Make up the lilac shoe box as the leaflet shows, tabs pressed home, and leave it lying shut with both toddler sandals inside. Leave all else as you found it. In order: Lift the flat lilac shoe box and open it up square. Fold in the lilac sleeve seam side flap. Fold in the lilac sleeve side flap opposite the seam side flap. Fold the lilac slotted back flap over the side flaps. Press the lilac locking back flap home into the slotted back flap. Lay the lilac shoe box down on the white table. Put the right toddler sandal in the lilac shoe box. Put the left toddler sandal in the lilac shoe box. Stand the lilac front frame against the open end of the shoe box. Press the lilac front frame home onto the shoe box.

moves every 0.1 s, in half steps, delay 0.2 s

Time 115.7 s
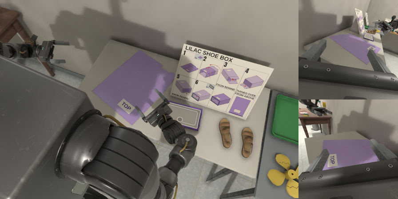C562 R493716367445513583576466556110e501684262 L387717439600507499499502400110e341657387

hold
B501500496
B502500485
B505500470
R503500499 L504500500 B507500455
L506500501 B510500443
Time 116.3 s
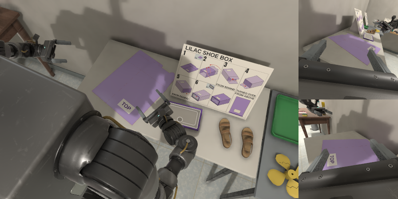C562 R496716365449513585578466553110e501684260 L393717441600507496495502400110e346657391

R505502498 L506500501 B511499432
B512499427
L503498499 B513499423
B513499424
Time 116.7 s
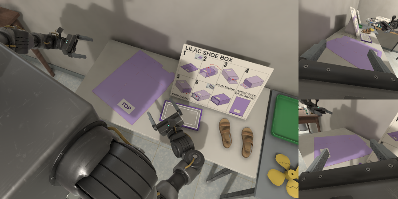C562 R513716353465513593586466537110e498684249 L426717447597507477477502403110e369657407

B512499427
B511499432
B509499443
L498500499 B507500456
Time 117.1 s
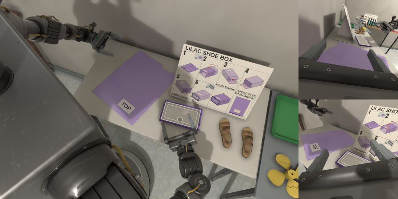C562 R529716337485513598592466519110e492684237 L463717447590507457457502410110e399656419

R497498501 B505500470
L495500502 B503500484
R496498503 L495500502 B496500494
L495500502 B484500496
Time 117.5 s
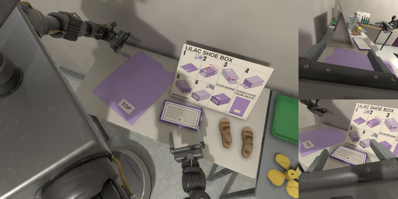C562 R535716328495513599594467510110e488684233 L480717444586507449449502414110e414657422

B469500492
B455500488
R492496493 B444501485
B438501483
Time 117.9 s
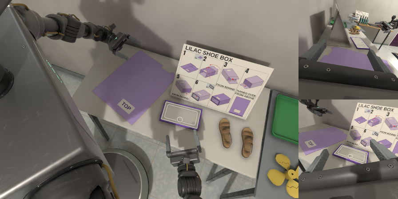C562 R527716321496514599594467508110e478684226 L474718437585507447447501415110e407657416

B436501483
B439501485
B446501486
B458500489
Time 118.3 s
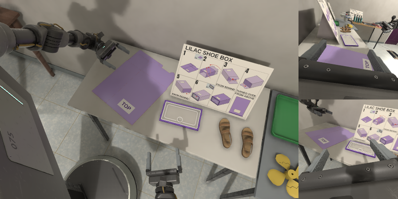C562 R506716301501513599594466503110e453684210 L458717420582507443443502418110e391657403

B471500493
B485500496
B496500503
B502500518
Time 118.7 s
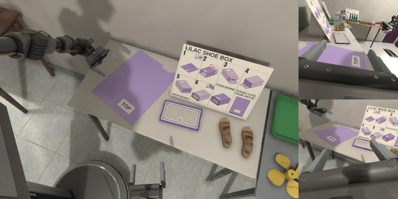C562 R494715292504513599594466501110e440684202 L450717412581507442441502419110e383657397

B502500535
L495500502 B502500550
R495496502 B502500561
R495498502 B503500568
